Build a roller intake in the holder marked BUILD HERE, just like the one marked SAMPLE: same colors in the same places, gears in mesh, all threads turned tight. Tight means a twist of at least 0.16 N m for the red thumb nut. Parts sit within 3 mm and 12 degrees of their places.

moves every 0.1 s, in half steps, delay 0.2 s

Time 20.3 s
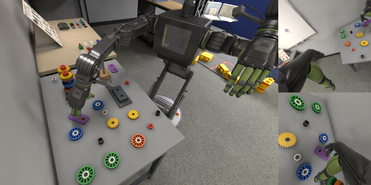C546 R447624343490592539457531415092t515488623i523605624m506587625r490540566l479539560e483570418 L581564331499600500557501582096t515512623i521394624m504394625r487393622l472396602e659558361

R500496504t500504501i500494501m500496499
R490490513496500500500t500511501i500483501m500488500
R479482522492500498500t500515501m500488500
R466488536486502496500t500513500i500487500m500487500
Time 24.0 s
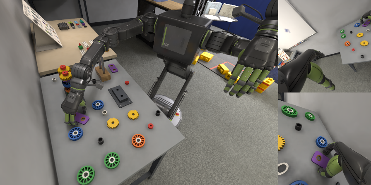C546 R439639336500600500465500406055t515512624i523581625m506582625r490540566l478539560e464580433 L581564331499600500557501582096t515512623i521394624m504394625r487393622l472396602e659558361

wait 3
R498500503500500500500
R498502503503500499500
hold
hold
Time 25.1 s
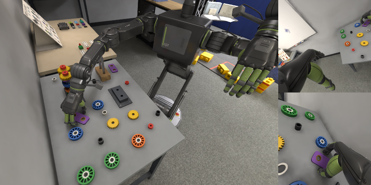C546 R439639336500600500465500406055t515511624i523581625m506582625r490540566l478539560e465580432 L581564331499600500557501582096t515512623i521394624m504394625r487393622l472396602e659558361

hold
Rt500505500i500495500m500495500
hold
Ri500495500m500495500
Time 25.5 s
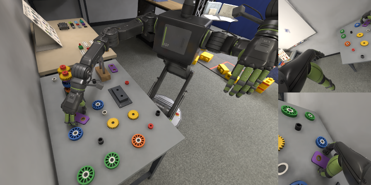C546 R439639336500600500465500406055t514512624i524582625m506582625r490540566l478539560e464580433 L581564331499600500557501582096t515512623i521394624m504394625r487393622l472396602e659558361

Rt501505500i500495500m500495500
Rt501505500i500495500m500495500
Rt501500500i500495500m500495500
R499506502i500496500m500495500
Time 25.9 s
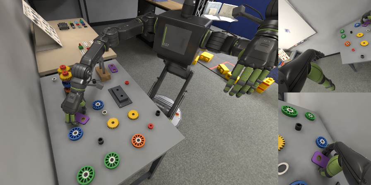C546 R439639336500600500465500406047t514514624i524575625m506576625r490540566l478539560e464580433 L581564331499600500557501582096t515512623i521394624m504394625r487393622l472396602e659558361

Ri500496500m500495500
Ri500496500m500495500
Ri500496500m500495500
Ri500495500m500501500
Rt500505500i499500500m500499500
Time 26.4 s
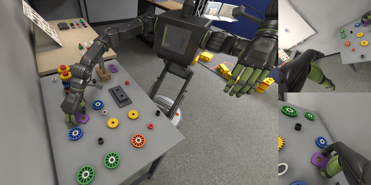C546 R439639336500600500465500406042t515512624i524569625m506570625r490540566l478539560e465580433 L581564331499600500557501582096t515512623i521394624m504394625r487393622l472396602e659558361

Rt501509500i499498499m500498499r500500498l500500499
Rt501514499i499496499m500495498r500500497l501500497
R500504504m500494498
R501502503t501514499i499494499r500500497l501501497
R501500503m500494499r500500497l501501497
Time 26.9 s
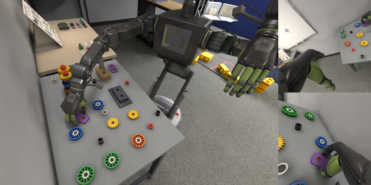C546 R439639336500600500465500406040t515514624i524569625m506569625r490540564l479539558e465580433 L581564331499600500557501582096t515512623i521394624m504394625r487393622l472396602e659558361

R501496503
Rr500500497l500500498
hold
Rm500493498r500501497l500500498
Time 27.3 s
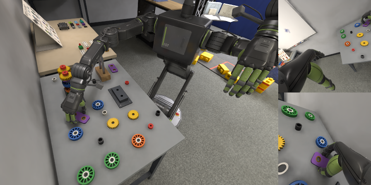C546 R439639336500600500465500406039t515515625i523569625m506569626r490540561l479540555e464580433 L581564330499600500557501582096t515512623i521394624m504394625r487393622l472396602e659558361

hold
hold
Rr500501498l500501498
hold
hold
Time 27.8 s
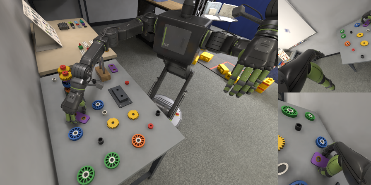C546 R439639336500600500465500406039t515514625i523569625m507569626r490541557l479541552e464580433 L581564331499600500557501582096t515512623i521394624m504394625r487393622l472396602e659558361

Rt500513498i500494499l501499501
hold
hold
Rl501499502
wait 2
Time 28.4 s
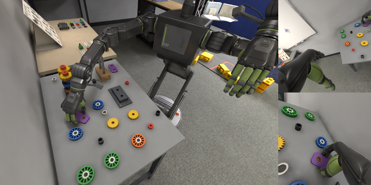C546 R439639336500600500465500406039t515514624i524569626m507569626r490541557l479539553e464580433 L581564331499600500557501582096t515512623i521394624m504394625r487393622l472396602e659558361

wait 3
R506480509500504500500
R519464519500510500500
R537456535500518500500
R554456550500524500500
R564456560500528500500
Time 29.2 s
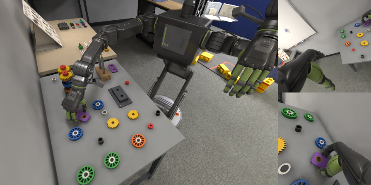C546 R441635338500600500461500408039t515514624i524568626m507569626r490541557l479539553e461577436 L581564330499600500557501582096t515512623i521394624m504394625r487393622l472396602e659558361

R569460563501528498500
R572466563501530498500
R573474564501530498500
R575484565503530499500
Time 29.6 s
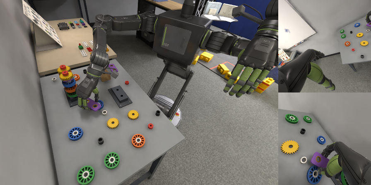C546 R454626350500600499444499417039t515514624i524568626m507569626r490541557l479539553e454567446 L581564331499600500557501582096t515512623i521394624m504394625r487393622l472396602e659558361

R576496568503530499500
R573506564503528499500
R565514559503524499500
R552516546503520499500
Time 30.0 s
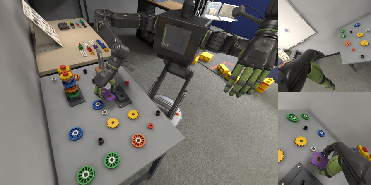C546 R470623364500600499427499432039t515514624i524568626m507569626r490541557l479539553e453562449 L581564331499600500557501582096t515512623i521394624m504394625r487393622l472396602e659558361

R537516535503516499500
R524510522501510498500
R513504513501504498500
R506500506
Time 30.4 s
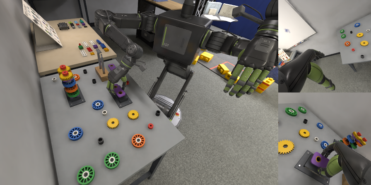C546 R481626374499600500417499445039t515514624i524568626m507569626r490541557l479539553e454563447 L581564331499600500557501582096t515512623i521394624m504394625r487393622l472396602e659558361

hold
hold
hold
R499500502
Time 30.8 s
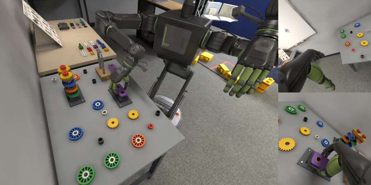C546 R483627375500600500416500446039t515514624i524568626m507569626r490541557l479539553e455563446 L581564331499600500557501582096t515512623i521394624m504394625r487393622l472396602e659558361

R497504501
R497508498500502500500
R497508498
R497508498
R497508501
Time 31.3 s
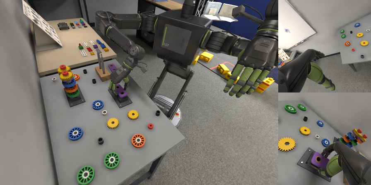C546 R483628375500600501415500447039t515514624i524568626m507569626r490541557l479539553e455564446 L581564331499600500557501582096t515512623i521394624m504394625r487393622l472396602e659558361

R501508503
R501504503
R501502503
R498502503
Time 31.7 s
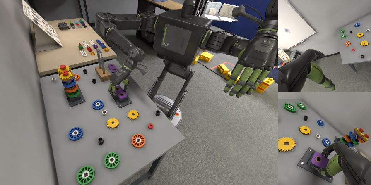C546 R483631374500600501415500447039t515514624i524568626m507569626r490541557l479539553e455565445 L581564331499600500557501582096t515512623i521394624m504394625r487393622l472396602e659558361

R498502503
R499502502
R501504503
R501498503
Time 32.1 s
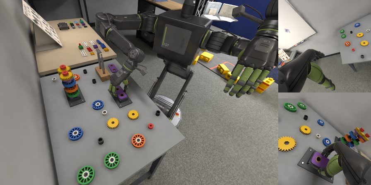C546 R483631374500600500415500447039t514514624i524568626m507569626r490541557l479539553e455566445 L581564331499600500557501582096t515512623i521394624m504394625r487393622l472396602e659558361

hold
R499498502
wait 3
Rt500507499i500497499m500496499l500499501
Rt500501500i500499500m500499500l500500501
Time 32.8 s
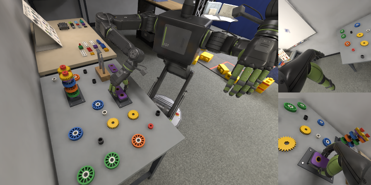C546 R483631374500600501415500447040t514514624i524568625m507569626r490541557l479539554e455566445 L581564331499600500557501582096t515512623i521394624m504394625r487393622l472396602e659558361

Rt500498500i500502500m500502500l500501500
Rt500496500i500504500m500504500l500501500
Rt500493500i500513500m500512500r500499502l500500501
Rt501495500i500511500r500500504
Rt501501500r500499503l500500502
Rt501505500m499502500r500499506
